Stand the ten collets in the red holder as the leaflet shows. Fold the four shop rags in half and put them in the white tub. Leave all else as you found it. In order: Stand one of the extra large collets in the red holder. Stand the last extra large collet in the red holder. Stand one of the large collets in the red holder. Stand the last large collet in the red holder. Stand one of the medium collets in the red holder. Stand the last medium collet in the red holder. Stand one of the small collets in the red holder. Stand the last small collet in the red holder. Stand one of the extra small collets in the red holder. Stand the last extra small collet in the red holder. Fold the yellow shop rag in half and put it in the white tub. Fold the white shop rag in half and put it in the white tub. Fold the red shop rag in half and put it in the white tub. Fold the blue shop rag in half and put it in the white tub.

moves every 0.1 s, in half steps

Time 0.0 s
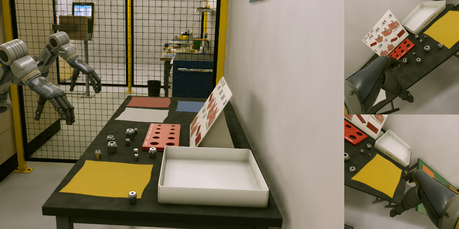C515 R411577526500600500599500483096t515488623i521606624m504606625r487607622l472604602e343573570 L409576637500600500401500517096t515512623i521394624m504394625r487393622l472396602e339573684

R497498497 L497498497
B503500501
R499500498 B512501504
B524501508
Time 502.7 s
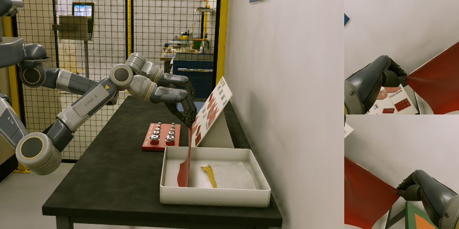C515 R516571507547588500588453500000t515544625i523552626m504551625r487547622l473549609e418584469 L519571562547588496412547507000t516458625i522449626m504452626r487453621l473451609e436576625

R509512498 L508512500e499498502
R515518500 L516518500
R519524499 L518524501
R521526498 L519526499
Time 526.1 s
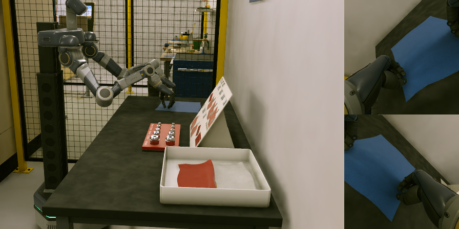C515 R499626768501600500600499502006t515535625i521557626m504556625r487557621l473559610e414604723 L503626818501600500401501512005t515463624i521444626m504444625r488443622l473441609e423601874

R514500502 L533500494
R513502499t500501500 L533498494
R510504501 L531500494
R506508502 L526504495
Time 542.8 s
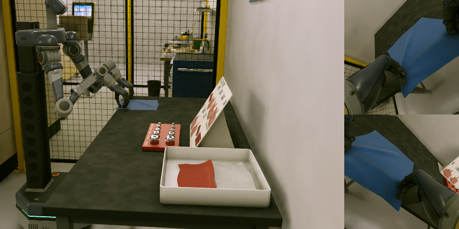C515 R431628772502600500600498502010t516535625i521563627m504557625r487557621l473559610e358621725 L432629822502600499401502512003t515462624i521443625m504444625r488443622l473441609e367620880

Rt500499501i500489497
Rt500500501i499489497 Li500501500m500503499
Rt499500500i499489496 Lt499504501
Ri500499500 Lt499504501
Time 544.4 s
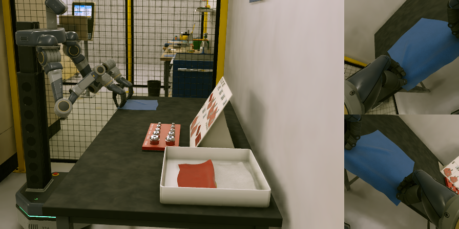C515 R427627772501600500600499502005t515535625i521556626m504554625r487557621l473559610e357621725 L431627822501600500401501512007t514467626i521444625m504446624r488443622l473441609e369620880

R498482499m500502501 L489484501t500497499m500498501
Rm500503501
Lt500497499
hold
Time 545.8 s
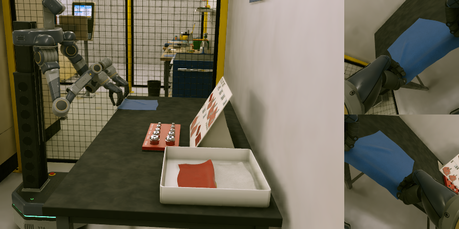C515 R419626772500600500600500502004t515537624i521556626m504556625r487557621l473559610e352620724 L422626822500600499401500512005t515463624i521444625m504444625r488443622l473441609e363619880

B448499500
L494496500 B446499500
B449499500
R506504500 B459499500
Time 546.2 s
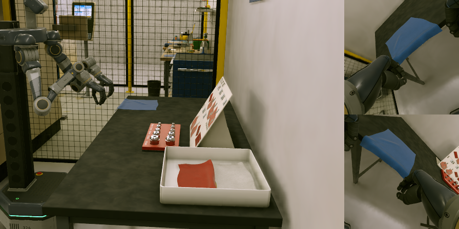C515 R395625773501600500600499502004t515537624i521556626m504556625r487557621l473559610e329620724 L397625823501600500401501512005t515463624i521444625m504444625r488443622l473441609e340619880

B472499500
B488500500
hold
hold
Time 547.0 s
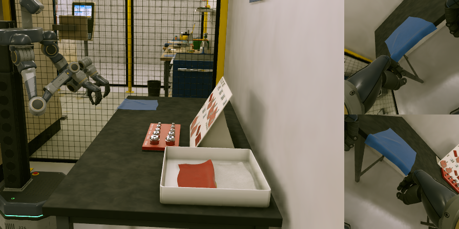C515 R390625773501600500600499502004t515537624i521556626m504556625r487557621l473559610e322620724 L393625823501600499401501512005t515463624i521444625m504444625r488443622l473441609e333619881

hold
hold
hold
R500500500500500494500t500496500i500504500m500504500r500503500l500503500 L500500500500500494500t500503500i500496500m500496500r500497500l500496500
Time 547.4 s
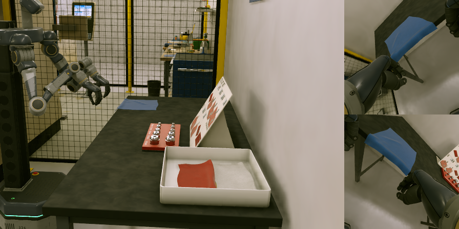C515 R391625773501600500600499502004t515537624i521556626m504556625r487557621l473559610e322620724 L393625823501600500401501512005t515463624i521444625m504444625r488443622l473441609e333619881

R502500499500500485500t500488500i500512500m500512500r500510500l500509500 L504500501497500487500t500512500i500488500m500488500r500488500l501492500
R507500498501500480500t500480500i500520500m500519500r501515500l500517500 L507502504498500479500t500520500i500481500m500480500r500484500l500486501
R509502498501500473500t500475500i500524500m500522500r501519501l498520501 L509502505497500474500t500525500i500477500m500477500r500481500l499478501
R511504499500500471500i500518500m500518500r500514501l500517500 L510502503495500472500i500482500m500482500r500487500l499482500
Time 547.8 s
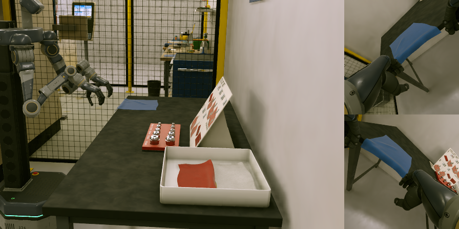C515 R393626772518598500598482502048t515515624i521579626m504578625r488575622l472579611e313624727 L396626823518598497402518511049t515485625i521422625m504421625r488424622l472421611e324623880

R511504497502500471500r500513500l501509499 L510502503496500470500r500487500l501489499
R511502497501500473500r500509500l501507499e425522546 L510502503497500472500l501494499e427522480
R511500499501500475500l500504499e440512529 L510504503499500475500
R511500499501500475500r500502500e457498490 L512506503498500477500e430514468
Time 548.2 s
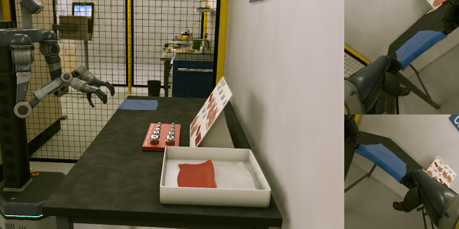C515 R397626772537593501593463502061t515508624i521585626m504585625r488586622l473587609e297629735 L399626824537593495408537511062t515492624i521415625m504415625r488414622l473412609e308628875

R511502497501500475500 L512502501496500476500e447506489
R509504496501500475500 L512498501497500474500
R511506499501500473500 L512502503497500474500
R511506499502500471500e484480452 L511508505495500472500
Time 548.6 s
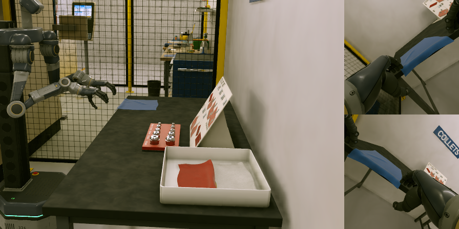C515 R401626771555584501583445502061t515508624i521585626m504585625r488586622l473588609e292625726 L403626824555584493417555510062t515492624i521415625m504415625r488414622l473412609e300628879

R511506499502500471500e488482459 L511508505495500472500
R511506497502500471500e489486472 L512506503497500472500
R513506497502498471500e490490483 L512506501497500472500e488492520
R513508497500498471500e492494490 L512508501495502472500e496490522
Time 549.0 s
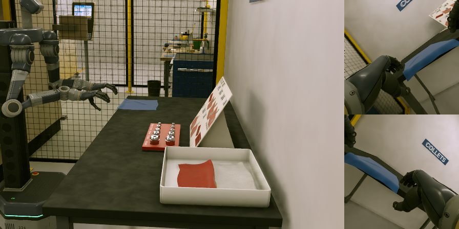C515 R404627771572570502570428502061t515508624i521585626m504585625r488586622l473588609e290622719 L407627825571570491431572508062t515492624i521415625m504415625r488414622l473412609e297625886

R511510499500500471500e498496493 L512510501496502470500e501492519
R511510499502500471500e507496491 L512512503496500470500e507496512
R511512499502500471500e520494487 L510512501495500472500
R511514499502500471500e532492482 L510512501495500472500
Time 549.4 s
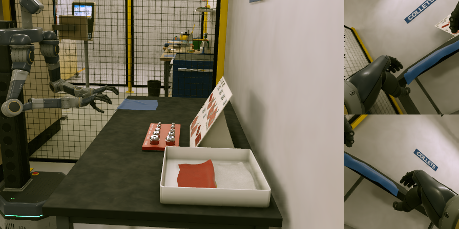C515 R407630770585553502553415502062t515508624i521585626m504585625r488586622l473588609e291621716 L410630825584553489448585507062t515492624i521415625m504415625r488414622l473412609e298624889

R511512499502500469500e540492484 L509512498496500470500
R511512499502500469500 L511514499496500470500
R510512501502500469500 L511514499495500472500
R512512501502498471500 L510512501495500472500
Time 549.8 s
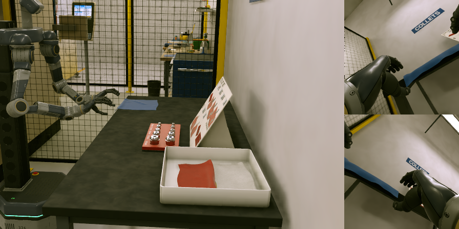C515 R411632770595532503532405501062t515508624i521585626m504585625r488586622l473588609e299620715 L413632825594532488468595504062t515492624i521415625m504415625r488414622l473412609e304624888

R513510499500498471500 L513508499496502470500
R513510499501500473500 L515508498497502474500e526508472
R514506502 L515506498498500485500
R515502500499500496500 L515502500
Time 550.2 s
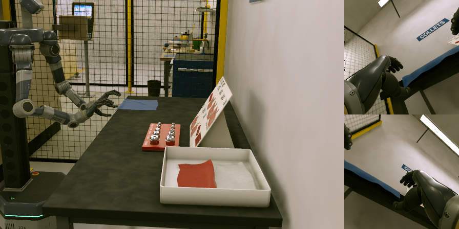C515 R414634770598518504518402501062t515508624i521585626m504585625r488586622l473588609e305622719 L417634824598517487483599502062t515492624i521415625m504415625r488414622l473412609e309625883

R515500498 L515500500
R515500498 L514500502
R515500500e508504510 L515498500
R513498499 L513500499
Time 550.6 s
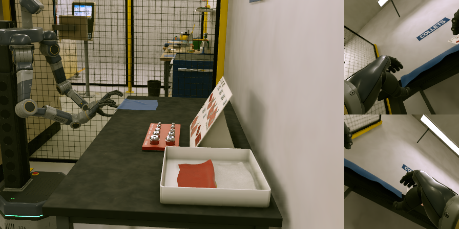C515 R418634770598518504517402501062t515508624i521585626m504585625r488586622l473588609e308622721 L421634824598517487483598502062t515492624i521415625m504415625r488414622l473412609e313625882

R508500500 L508500500
R504500499 L506498502
hold
R500498500
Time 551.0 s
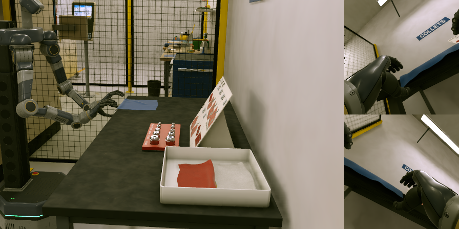C515 R419634770598518504518402501062t515508624i521585626m504585625r488586622l473588609e309623721 L422634824598517487483598502062t515492624i521415625m504415625r488414622l473412609e314625882

hold
R498498499
R498498499
R499498502 L500500500
R503496503 L504502501
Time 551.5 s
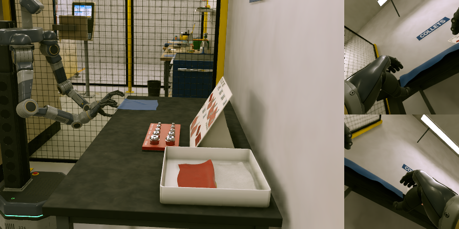C515 R420634770598518504518402501062t515508624i521585626m504585625r488586622l473588609e309623722 L422634824598517487483598502062t515492624i521415625m504415625r488414622l473412609e314625881

R508496502 L508502500
R510496503 L511502499
R510496503 L511500499
R508498500 L510498501
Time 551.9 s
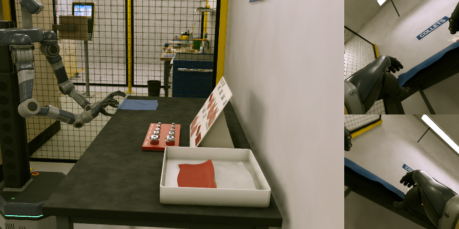C515 R422633771598518504518402501062t515508624i521585626m504585625r488586622l473588609e311622722 L425635824598517487483598502062t515492624i521415625m504415625r488414622l473412609e317625881

R504498499 L506498502
R502496501 L504500501
hold
hold
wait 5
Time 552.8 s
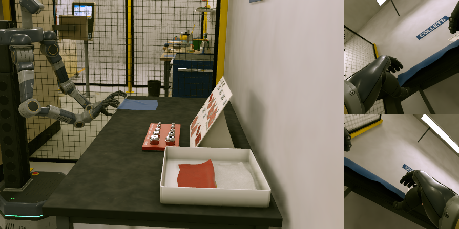C515 R423633771598518504518402501062t515508624i521585626m504585625r488586622l473588609e312622722 L426635824598517487483598502062t515492624i521415625m504415625r488414622l473412609e319624881

R498496501t500507500i500495500m500494500r500494500l500494500 L496498501t500493500i500506500m500506500r500506500l500505500
Rt500513500i500489500m500488500r500488500l500488500 L496496501t500487500i500512500m500512500r500512500l500511500
R496498501i500489500m500488500r500488500l500488500 L494496500t500487500i500512500m500512500r500512500l500510499
R494498500t500511500i500488500m500488500r500488500l500489500 L494496500t500489500i500512500m500512500r500512500l500509499
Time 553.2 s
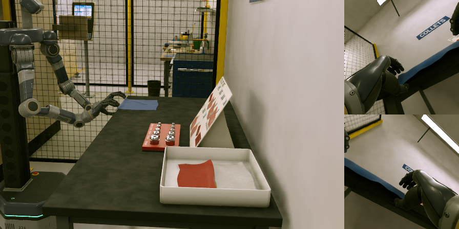C515 R422633771598518504518402501039t515520624i521574626m504573625r488574622l473575609e312622722 L425634824598518487483598502038t515480625i521427625m504427625r488426622l473423609e318624881

Rt500509500i500487500m500488500r500487500l500488500 L494496500t500490500i500512500m500512500r500513500l500511500
R496498499t500509500i500494500m500495500r500494500l500495500 L492496500t500490500i500505500m500505500r500506500l500511500
R496498499t500505500i500494500m500494500r500494500l500495500 L492496500t500496500i500505500m500505500r500506499l500505500
R494496500t500503500 L494494500t500499500i500501500m500501500l500504500
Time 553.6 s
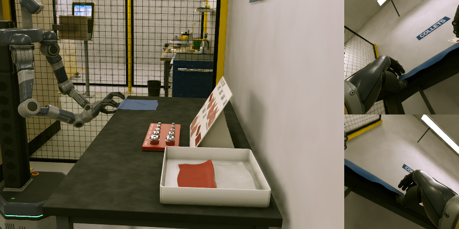C515 R422632771598518504518402501021t515529624i521565626m504564626r488564622l473567609e311622722 L424634824598518487483598502021t515471625i521435626m504435625r488436622l473434609e317625881

Rt500502499i500496499m500498499r500494500l500494500 L493494502t501493498i500506499m500504499r500506500l500505500
R496498501t501513496i500492497m500496498r500494500l500493500 L493496502t500498500i500502500m500502500r500501500l500501500
R496498501t500502499i500497499m500499499r500497499l500497500 L492496500t501490497i500505498m500503499r500504500l500504500
R494496500t501508498i500495499m500497500r500496499l500496500 L492494500t500502500i500499500m500499500r500499500l500499500
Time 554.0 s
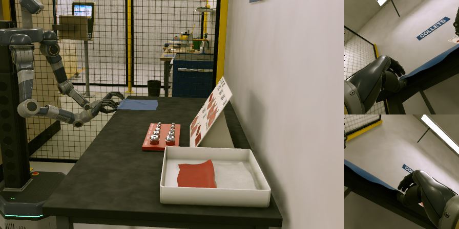C515 R421632771598518504518402501009t515535622i521559624m504561624r488558622l473561609e311622722 L423633824598517487483598502011t515465623i521440624m504438625r488440621l472438609e315625882

Rt501512496i499493498m500496499 L494494500m500500501r500498500l500499500
R496496501t502514495 L494496500m500499500l500497500e490504497
Rt499492503i500507502m500503501r500506500l500506500 L494496500t500502501
R496498499t499488504i501508502 L494496500
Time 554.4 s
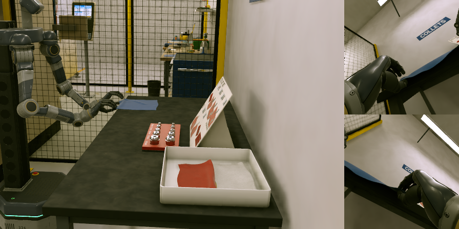C515 R421632771598518504518402501005t516539622i520558624m504560624r488559621l473562609e310623722 L422632824598517487483598502016t515469624i521438625m504437625r488437622l472435609e313626882

R496498499t499486504i501509502 L494496500
Rt500495502i500503501
Rt500500501i500499500
Rt500502500
